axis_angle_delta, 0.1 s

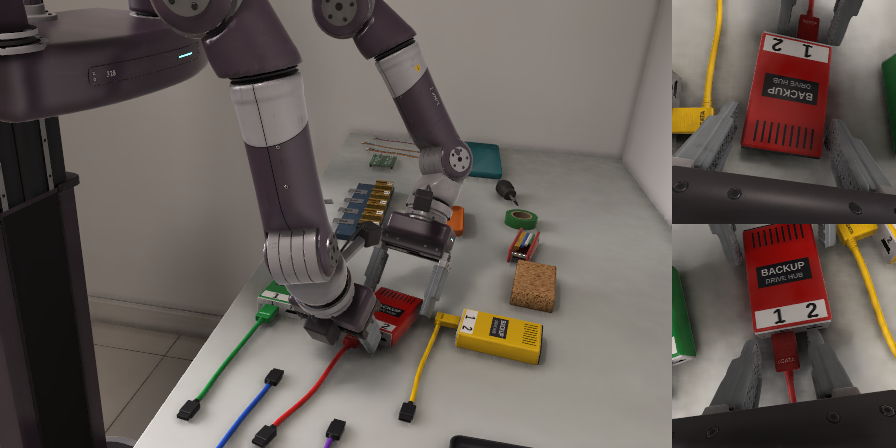R 458 -51 21, 13 60 -79, 98 -21 0, 44. L 493 56 23, -13 -60 -79, -98 20 1, 83. Camera 628 -732 486, -26 88 -40, 95 30 5

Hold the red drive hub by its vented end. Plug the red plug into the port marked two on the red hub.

right position: 0.0 0.0 0.0; rotation: 0.05 0.98 0.17 0.1; gripper: 0.7
left position: 0.0 0.0 0.0; gripper: 5.0
